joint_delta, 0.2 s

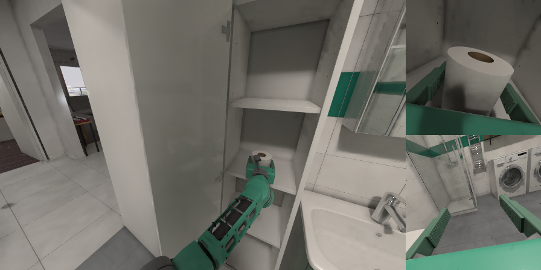R joints 55 -9 43 39 45 135 58, 28 -677 726, -95 -31 0, -31 95 0, 104. L joints -1 50 26 25 103 32 58, 886 324 1066, 91 42 0, 42 -91 0, 91. Torso joints 162. Base. Head 48 20. Camera 262 69 1426, 63 70 -34, 74 -67 0

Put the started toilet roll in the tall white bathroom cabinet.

L500500500500501500499513 B500500500 E500500
